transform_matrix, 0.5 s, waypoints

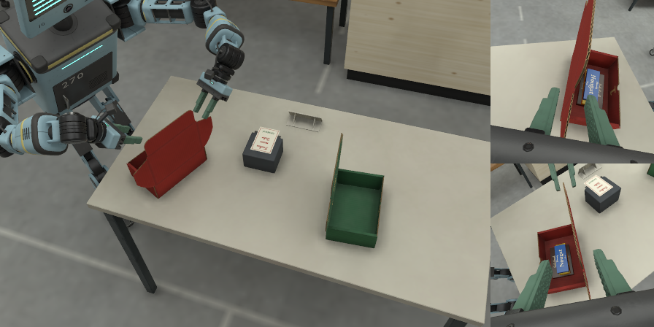R 618 -104 346, 0 71 -70, 100 0 0, 54. L 623 151 249, 1 -74 -67, -100 -2 1, 34. Base. Camera 1629 -488 1445, -48 39 -78, 69 72 -7
right matrix: -0.004 1.000 -0.002 0.618 0.704 0.005 0.710 -0.104 0.710 0.001 -0.704 0.346; gripper: 0.054
left matrix: 0.020 -1.000 0.006 0.623 -0.670 -0.018 -0.742 0.151 0.742 0.011 -0.671 0.249; gripper: 0.034
base: 0.000 0.000 0.000

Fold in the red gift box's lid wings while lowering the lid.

right matrix: -0.004 1.000 -0.006 0.648 0.499 0.007 0.866 -0.155 0.867 0.001 -0.499 0.268; gripper: 0.000
left matrix: 0.019 -1.000 0.007 0.623 -0.670 -0.018 -0.742 0.152 0.742 0.010 -0.671 0.249
